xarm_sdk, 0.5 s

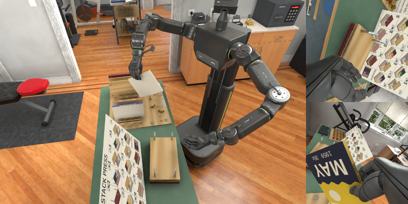R 619 -44 321, -6 19 -98, 85 52 5, 4, tips 12 31 104, 18 48 105, 3 47 105, -10 45 102, -23 44 92. L 608 343 170, 59 -77 22, -38 -3 92, 23, tips 13 -22 104, 18 -57 106, 3 -57 105, -10 -58 102, -23 -59 92. Base. Camera 1043 705 922, -41 -61 -68, -82 57 -2
right.set_servo_cartesian([619.4, -44.4, 321.3, 177.4, -11.1, 121.8])
right.set_gripper_position(38)
right.move_thumb(12.0, 31.2, 103.9)
right.move_index(18.2, 48.0, 105.1)
right.move_middle(3.1, 46.7, 105.0)
right.move_ring(-10.2, 45.0, 101.9)
right.move_little(-22.7, 44.4, 92.1)
left.set_servo_cartesian([608.0, 342.9, 169.6, 76.4, -18.0, 41.9])
left.set_gripper_position(242)
left.move_thumb(12.5, -21.6, 104.1)
left.move_index(17.7, -57.3, 105.6)
left.move_middle(3.4, -57.0, 105.3)
left.move_ring(-10.3, -57.7, 102.4)
left.move_little(-22.9, -59.1, 91.9)
base.move(0.0, 0.0, 0.0)

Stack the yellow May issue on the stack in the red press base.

right.set_servo_cartesian([601.8, 26.8, 340.8, 193.5, -37.5, 92.6])
right.set_gripper_position(0)
right.move_thumb(12.6, 57.2, 91.0)
right.move_index(16.6, 32.2, 98.1)
right.move_middle(3.3, 40.8, 102.0)
right.move_ring(-10.0, 39.9, 99.4)
left.set_servo_cartesian([577.0, 271.2, 274.3, 68.0, -54.9, 28.0])
left.set_gripper_position(268)
left.move_thumb(12.5, -20.6, 104.1)
left.move_index(17.7, -58.6, 105.6)
left.move_middle(3.4, -58.0, 105.3)
left.move_ring(-10.4, -59.0, 102.4)
left.move_little(-22.9, -60.1, 91.9)
